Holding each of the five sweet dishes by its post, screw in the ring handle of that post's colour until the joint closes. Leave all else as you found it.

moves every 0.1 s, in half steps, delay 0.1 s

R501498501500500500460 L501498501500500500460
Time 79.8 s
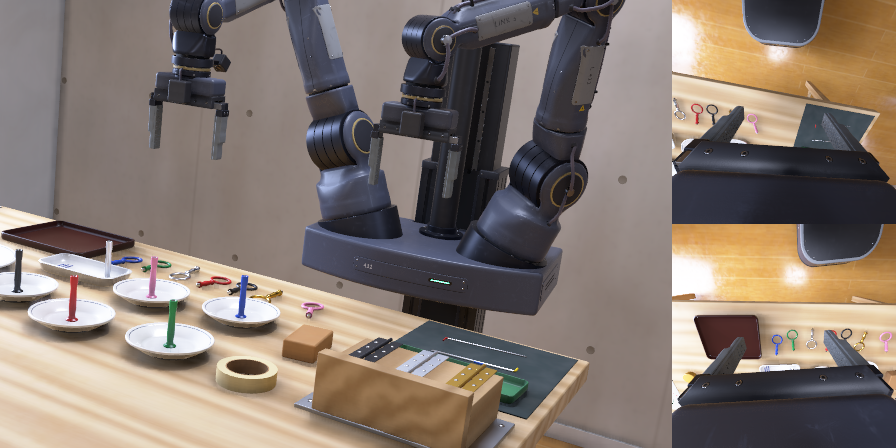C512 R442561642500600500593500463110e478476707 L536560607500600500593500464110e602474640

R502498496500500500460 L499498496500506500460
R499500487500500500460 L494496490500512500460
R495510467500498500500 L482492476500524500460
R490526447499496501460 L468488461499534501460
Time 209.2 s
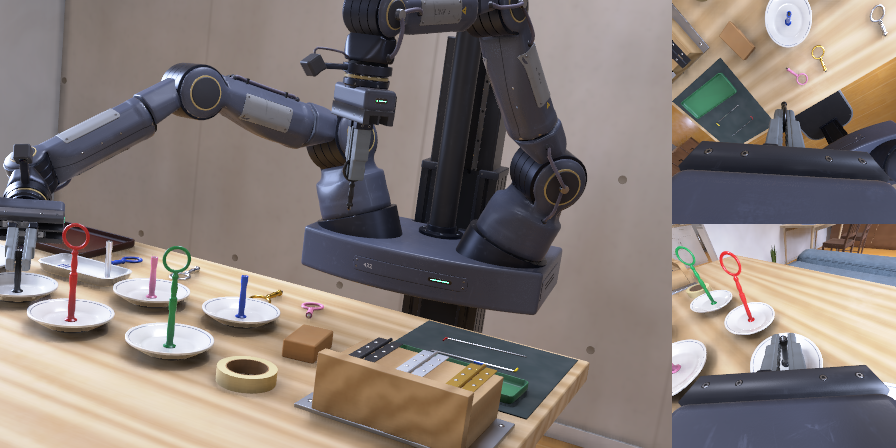C512 R401594558523537410403499475010e442535654 L513553578500600500460500592004e563485637

R504476502
R511450503
R521432505499498501500e517448501
R539420508499494501500
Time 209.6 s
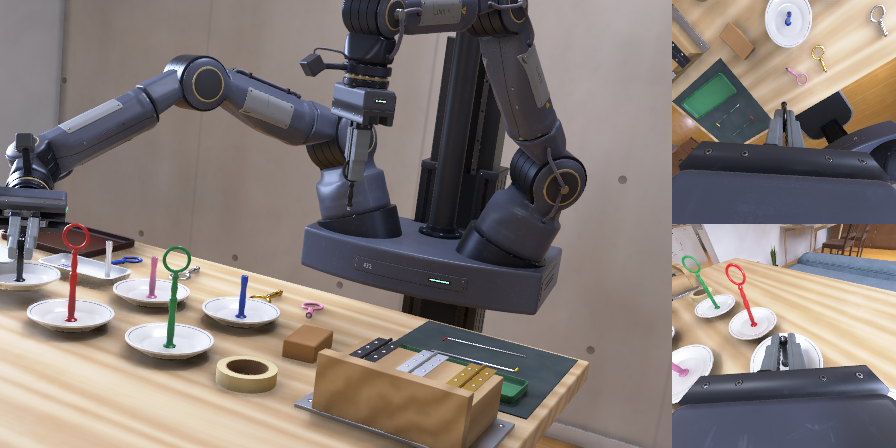C512 R402586559523537410403499475010e444528655 L512553578500600500460500592004e563485637

R562424512500492500500
R587438516500490500500
R604458520500488500500
R615480521500484500500
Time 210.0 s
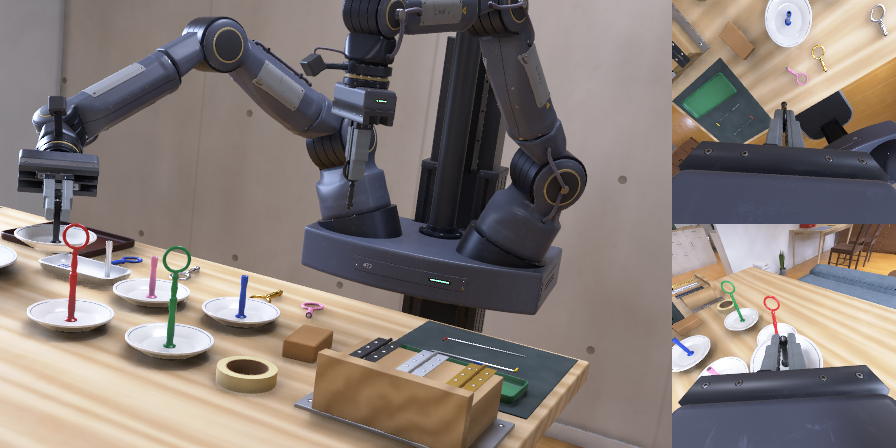C512 R416574561528537411405499470010e449514658 L513553578500600500460500592004e563485637

R619492522500484500500
R622498523500484500500
R623500524500484500500
R623500524500482500500
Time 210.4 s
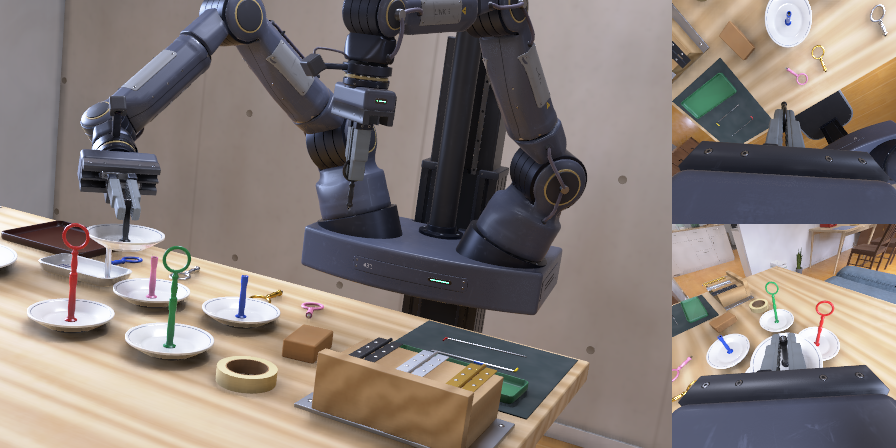C512 R443573566538537415409499459010e457500664 L513553578500600500460500592004e563485637

R623500524501484499500
R622498523500484500500e531470507
R620498524501484501500 L501498501
R622498525500484500500 L491498502
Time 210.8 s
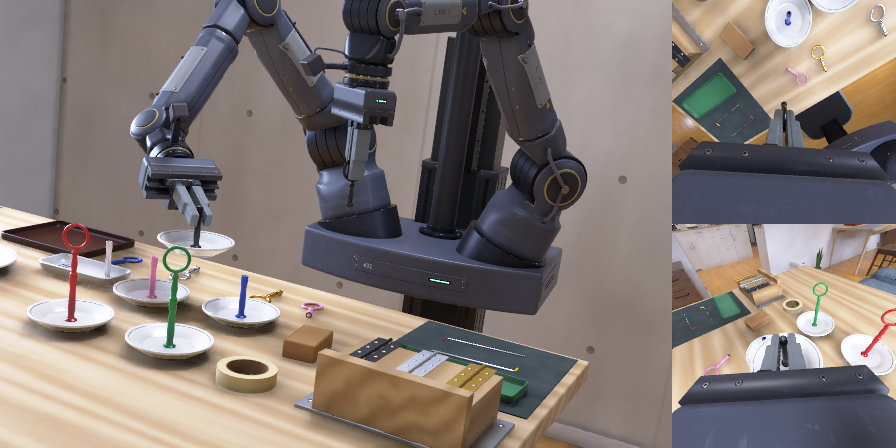C512 R464573570546537419413499450010e461495666 L513553578500600500460500592004e563485637

R619500525500484500500 L479498503
R611500522500486500500 L460500506
R600498518500488500500 L447500507
R577498517500490500500 L442500507
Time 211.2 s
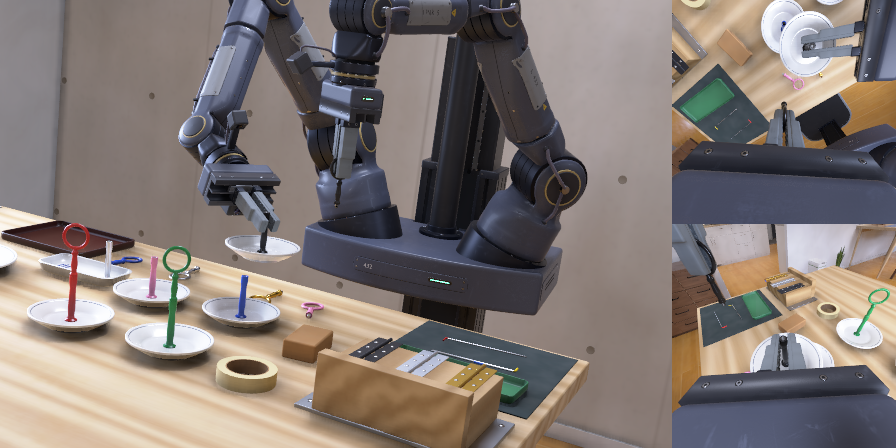C512 R490573575554538425419499441010e467490668 L505553578500600500460500592004e558489636

R555498513500492500500 L449502506
R534498508 L461502505
R515498502500498500500 L479502503
R507498502 L491500502
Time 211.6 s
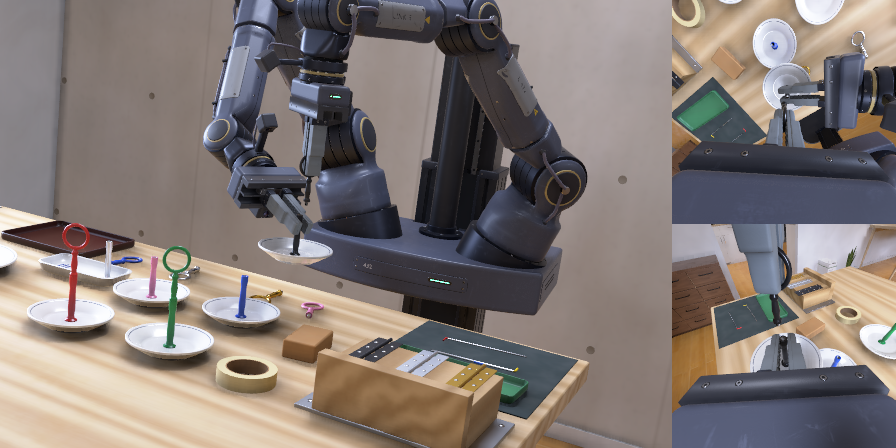C512 R497573577557538427421499438010e468489668 L496554579500600500460500592004e553494634

hold
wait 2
L504500502
L504504504
R501498501 L504508504
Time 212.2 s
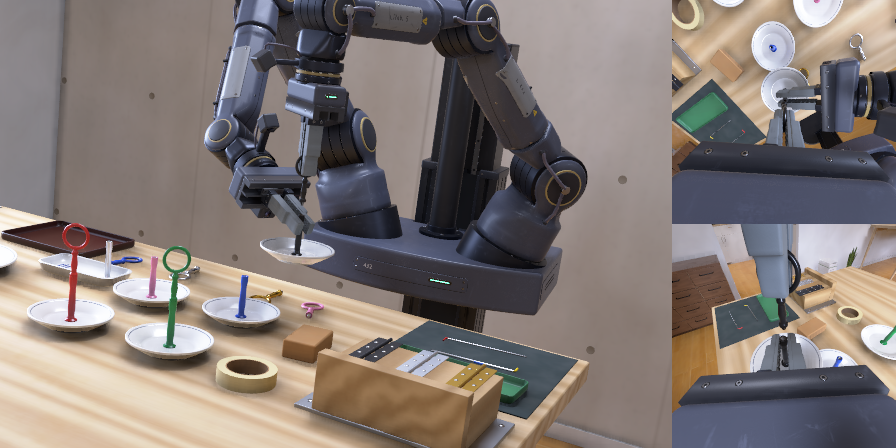C512 R497573577557538427422499438010e468489668 L496554579500600500460500592004e552494634

L503510503
L503510500
L503510503
L503510503
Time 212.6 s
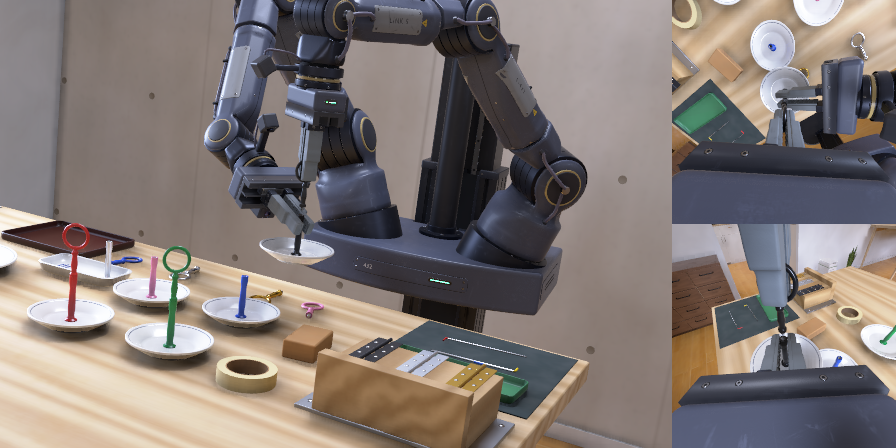C512 R497573577557538427422499438010e468489668 L496556579500600500460500592004e552494635

L503508503
L503508500
L503496500
hold
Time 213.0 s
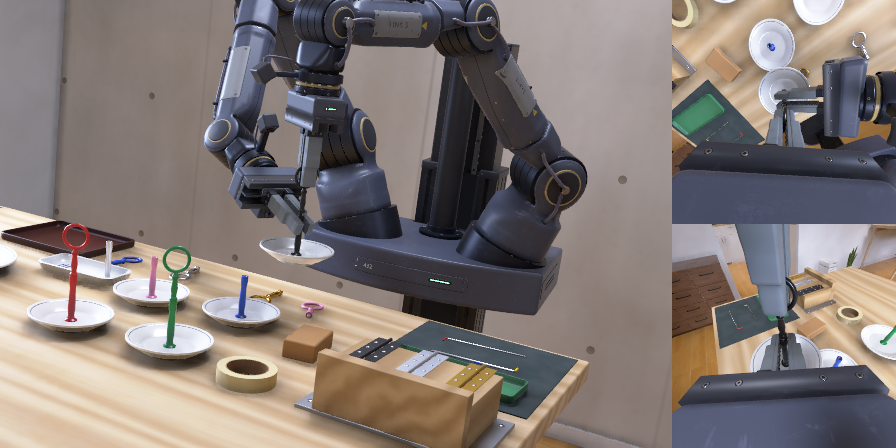C512 R497573577557538427422499438010e468489668 L496558580500600500460500592004e552494635

hold
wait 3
L503498500
L503498500499506501500
L503498500499546501500
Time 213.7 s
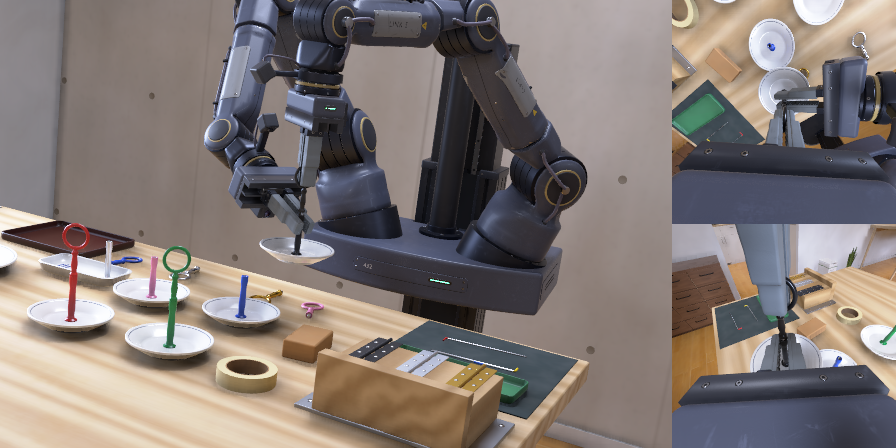C512 R497573577557538427422499438010e468489668 L496558580500600500462500592004e552494634

L503498500499588499500
L503498500499612499500
L503498500500616500500
L504498502500616500500
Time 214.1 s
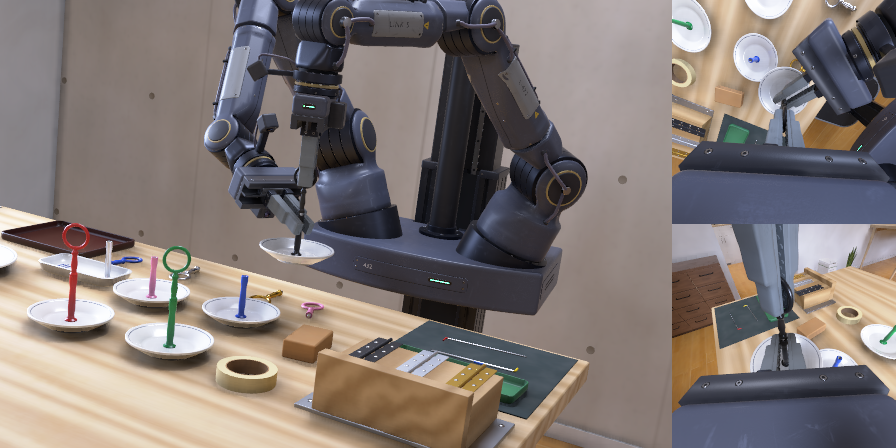C512 R497573577557538427422499438010e468489668 L496558579500600500532500595004e555494631

L504498502500616500500
L504498502500618500500
L504498502500616500500
L504498502500618500500
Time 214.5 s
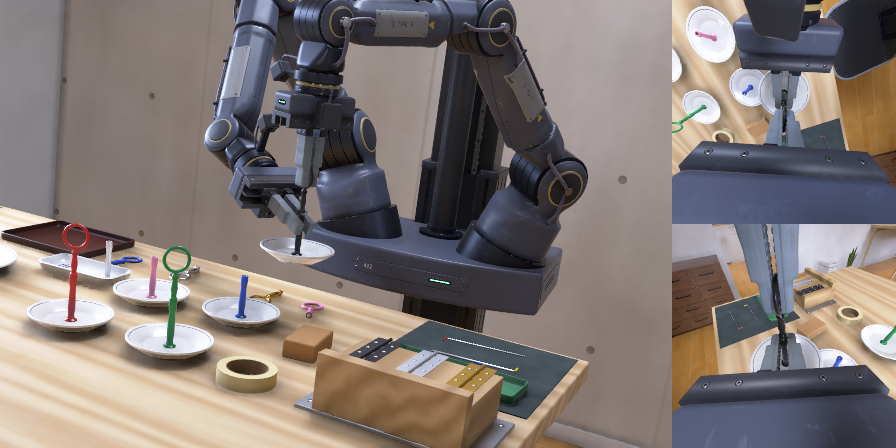C512 R498573577557538427422499438010e468489668 L496558579500600499591501541004e558493628

L503498503500618497500
L503498503500616497500
L504498502501618499500
L505498503501616499500
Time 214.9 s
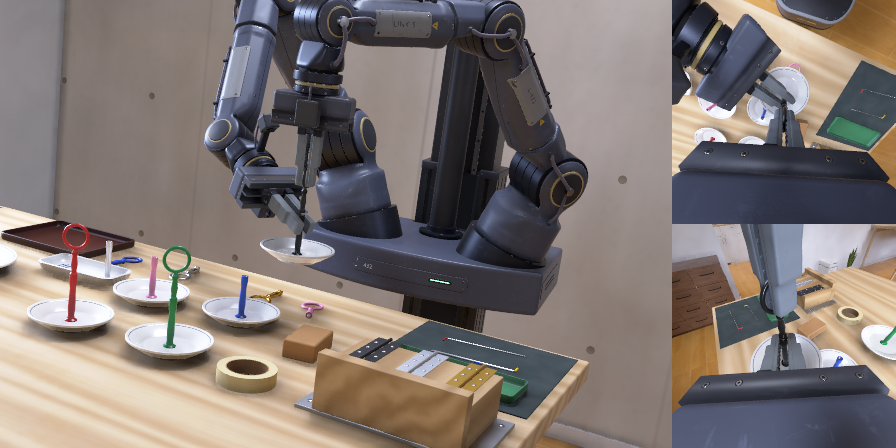C512 R498573577557538427422499438010e468489668 L496558579500600499595500470004e560494625

L505498503500618497500
L504498502500618497500
L504500502500618497500
L506500500500616497500
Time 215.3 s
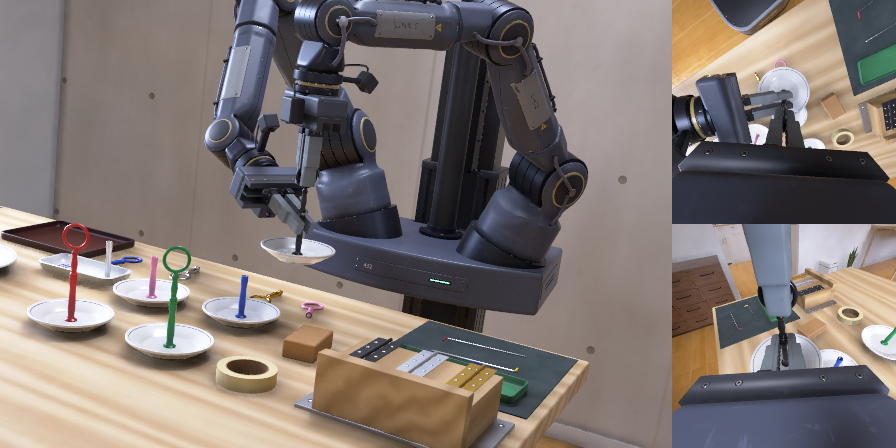C512 R498573577557538427422499438010e468489668 L495558579499600500541500409004e563494621

L507498502500618497500
L507498502500618497500
L506498500499618499500
L506500500499616499500
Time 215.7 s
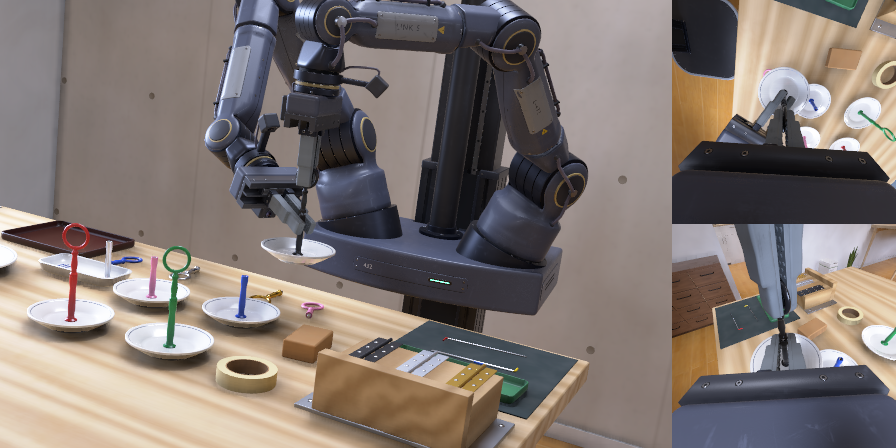C512 R498573577557538427422499438010e468489668 L495558580499600500450500414004e566496616

L506500500499614499500
L506500500497618497500
L504498499497616497500
L504500499499616499500
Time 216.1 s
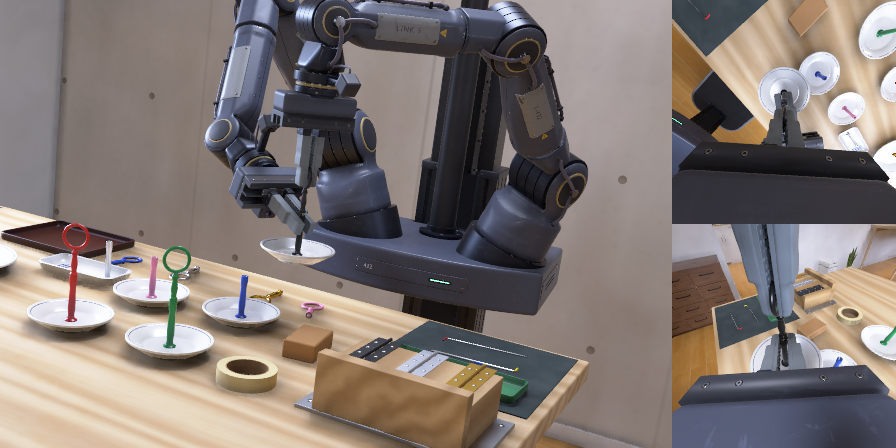C512 R498573577557538427422499438010e468489668 L496558580500600500402500478004e567498613

L504500499499618499500
L504498499499616499500
L504498499499610499500
L504496499500572500500
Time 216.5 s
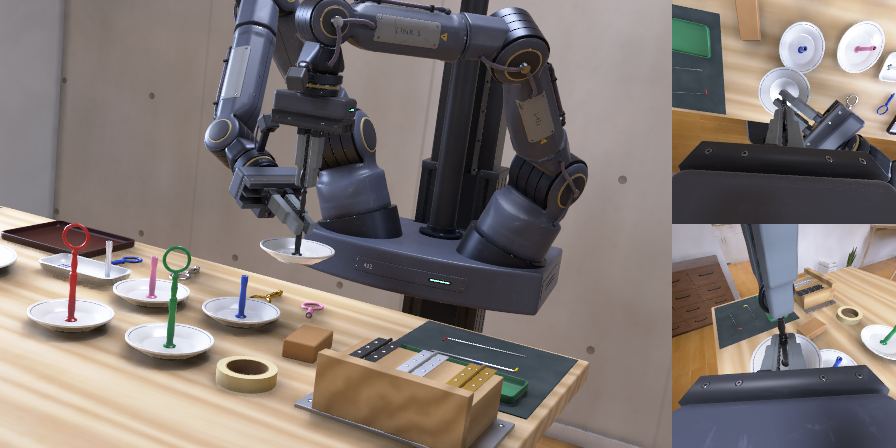C512 R497573577557538427422499438010e468489668 L496558580500600500417500556004e568500610

L504492499499530501500
hold
hold
hold
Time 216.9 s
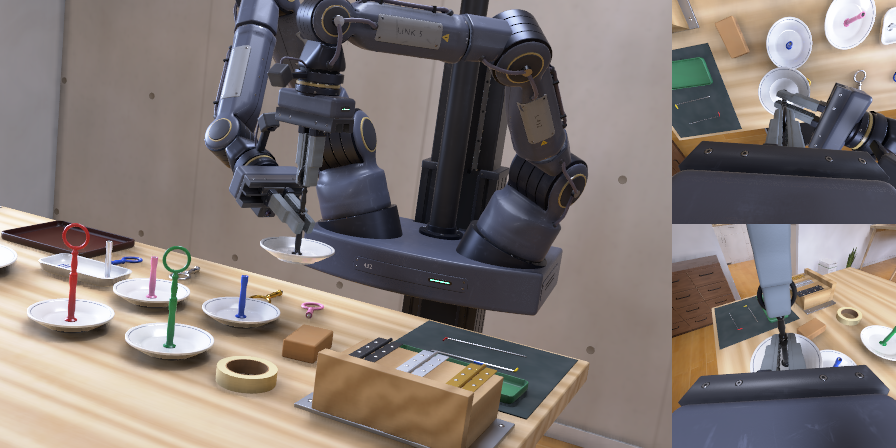C512 R498573577557538427422499438010e468489668 L496558580500600500426499567004e569501610

L501498501500500500500
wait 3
L503496500500500500540
L503496500500500500540
L503494500497498500540
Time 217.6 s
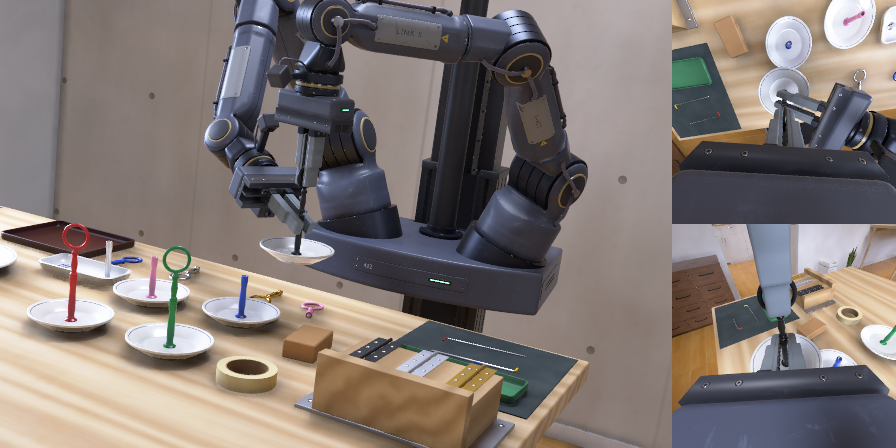C512 R497573577557538427422499438010e468489668 L496558579500600501426499567011e569501609

L504496502497498500534
L503498503
hold
hold
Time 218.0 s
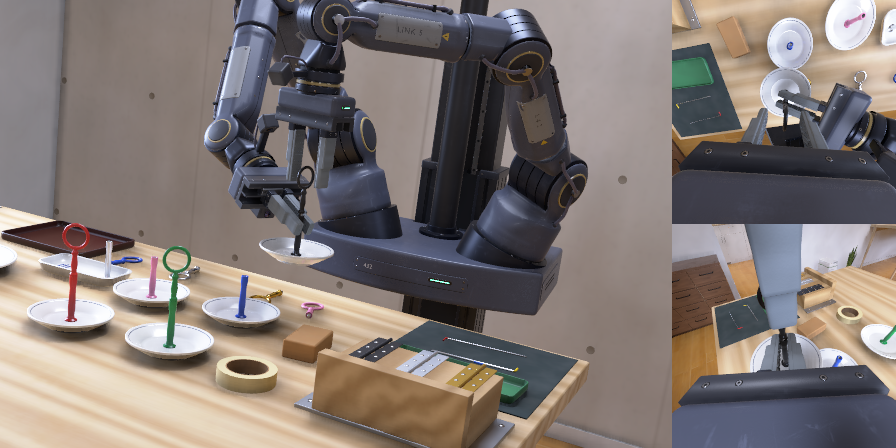C512 R497573577557538427422499438010e468489668 L496557579500600500425500566045e569500610

hold
L501500501500498500500
L501500501500466500500
L501500501500422500500
L504498502500392500500
L504498502501386501500
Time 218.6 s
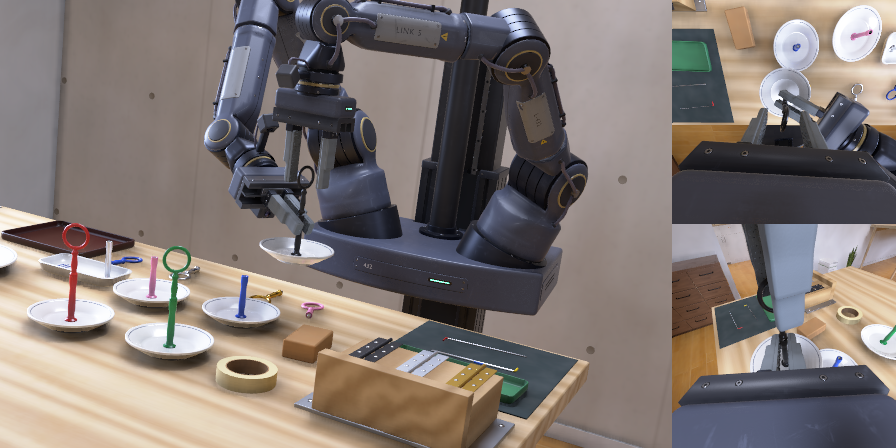C512 R497573577557538427422499438010e468489668 L496558579500600500411500545045e568500611

L501498501501382501500
L503498500500382500500
L501498501500380500500
L503498503500384500500
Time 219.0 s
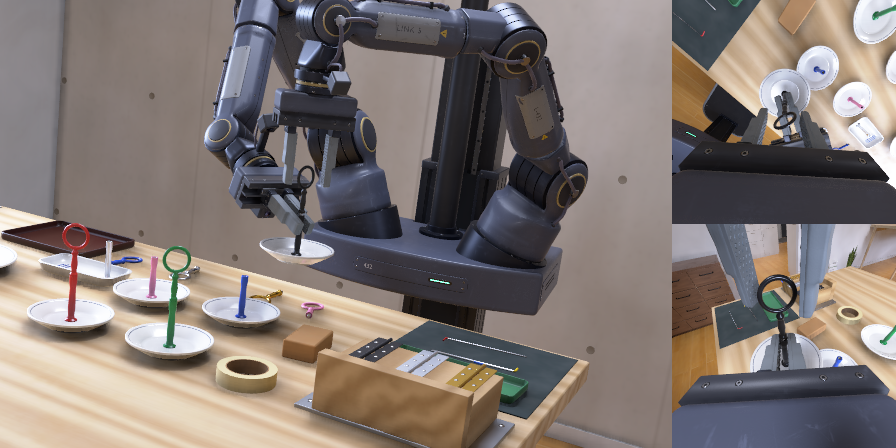C512 R497573577557538427422499438010e468489668 L496558579500600500407500464045e567498614

L503500503500384500500
L503500500500382500500
L503498500500384500500
L501498501500382500500
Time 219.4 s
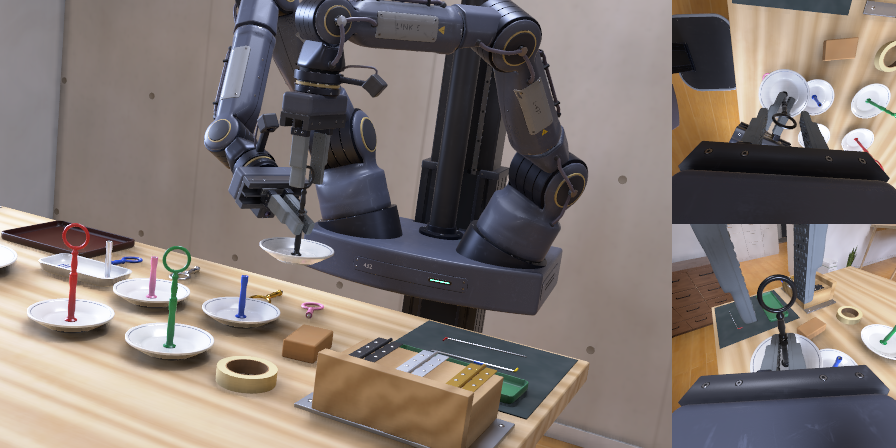C512 R497573577557538427422499438010e468489668 L496558579500600500463500407045e565496617

L503498503500384500500
L503498503500384500500
L503498500499382501500
L503498500499382501500
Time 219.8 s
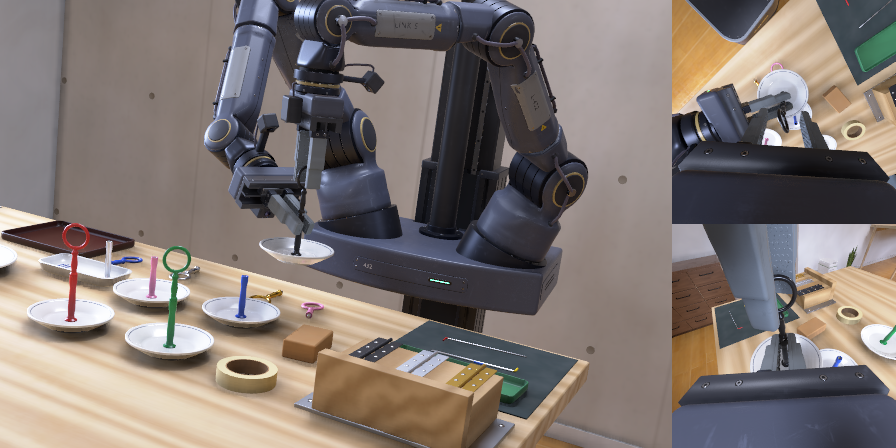C512 R497573577557538427422499438010e468489668 L496558580500600500553500415045e562494622

L503498500501382501500
L503498503501382501500
L501500501500384500500
L503500503500382500500
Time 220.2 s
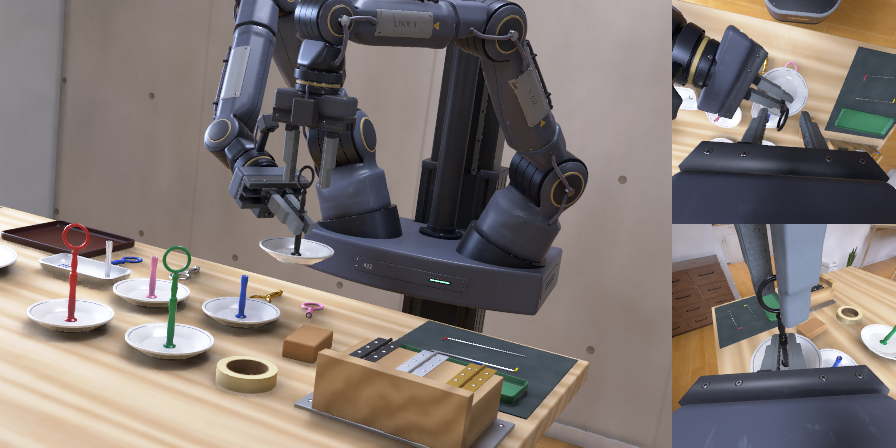C512 R497573577557538427422499438010e468489668 L496558580500600500598500482045e560494625

L503498500500380500500
L503498500499384501500
L501498501499386501500
L503498503501384501500
